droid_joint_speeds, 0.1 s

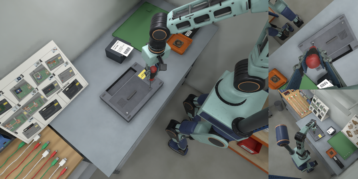R joints -20 7 9 116 -2 58 -127, 373 182 195, 0 -1 -100, 39 92 0, 31. Torso joints 355. Base. Camera 177 574 884, 27 -36 -89, -79 -61 0

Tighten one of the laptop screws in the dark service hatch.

[-0.83, 0.01, -0.88, -0.02, 0.12, 0.00, 1.62, 0.84, -0.006, 0.000, 0.000, 0.00]
